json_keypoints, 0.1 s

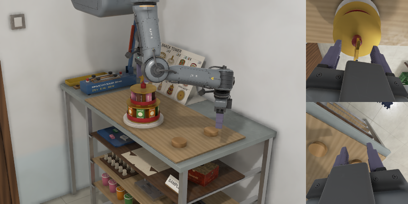R 333 -398 157, 0 0 -100, -74 -68 0, 45. L 248 79 246, 0 0 -100, -14 -99 0, 70. Base. Camera -851 -1588 935, 53 76 -38, 82 -57 1
{"right": {"points": [332.9, -398.7, 277.3, 356.7, -376.4, 157.3, 308.9, -420.3, 157.2]}, "left": {"points": [248.6, 79.7, 366.4, 242.0, 34.6, 246.6, 254.9, 123.8, 246.2]}, "base": [0.0, 0.0, 0.000]}

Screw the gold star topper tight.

{"right": {"points": [333.1, -398.6, 277.5, 356.8, -376.3, 157.5, 309.1, -420.2, 157.4]}, "left": {"points": [248.6, 79.8, 366.4, 242.0, 33.7, 246.7, 255.0, 124.8, 246.2]}}
